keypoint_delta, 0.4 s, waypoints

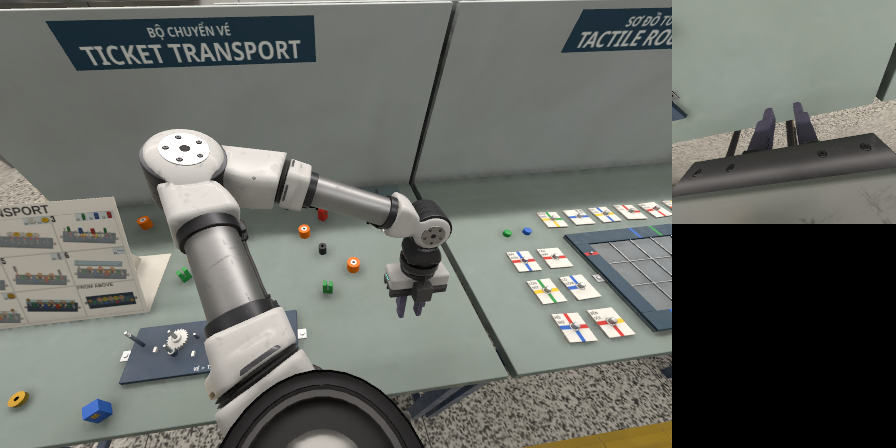R 157 536 260, 3 98 -21, 99 0 12, 27. Base. Camera 1470, 0 72 69, 100 0 0

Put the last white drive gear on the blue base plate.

R508509645492503521504503524 B500500500
